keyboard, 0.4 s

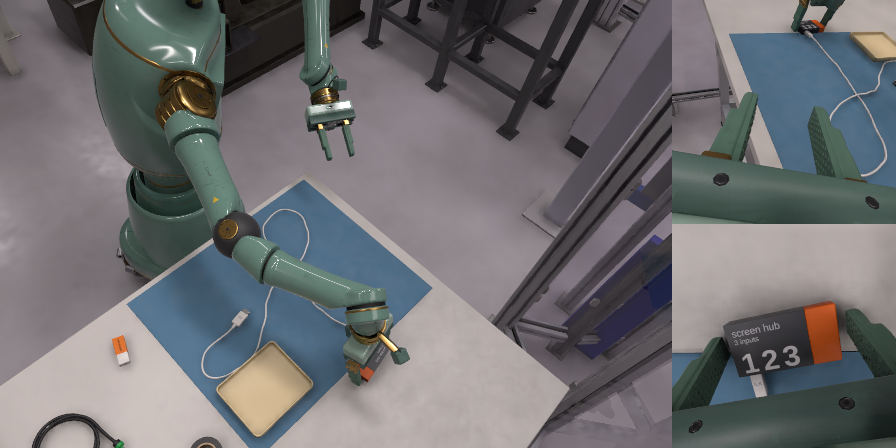R 152 1046 396, 17 98 -9, -56 2 -83, 100. L 80 918 848, 28 36 -89, -95 0 -30, 45. Camera 1061, 6 82 57, 100 -8 0

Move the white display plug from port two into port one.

R> r4 w1
